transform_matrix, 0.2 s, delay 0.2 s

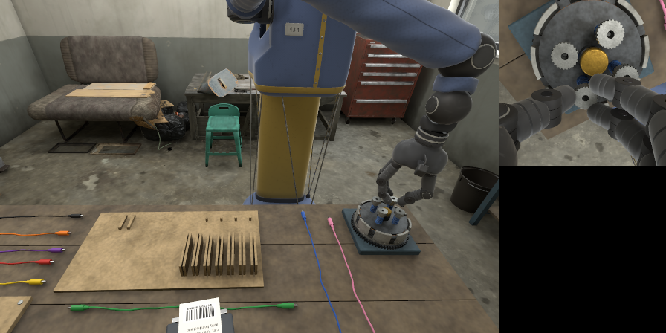R 691 199 121, -5 -5 -100, -49 -87 7, 11, tips 0 -18 177, 15 15 178, -15 16 178. Base. Camera 1228 -190 579, -82 -1 -57, -2 100 1
matrix: 0.871 -0.488 -0.051 0.691 -0.490 -0.870 -0.053 0.199 -0.019 0.071 -0.997 0.121; gripper: 0.011; thumb: 0.000 -0.018 0.177; index: 0.015 0.015 0.178; middle: -0.015 0.016 0.178
base: 0.000 0.000 0.000

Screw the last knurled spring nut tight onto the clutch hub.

matrix: 0.243 -0.967 -0.075 0.692 -0.970 -0.244 0.004 0.196 -0.022 0.071 -0.997 0.120; gripper: 0.000; thumb: 0.000 -0.010 0.174; index: 0.015 0.012 0.177; middle: -0.015 0.010 0.176
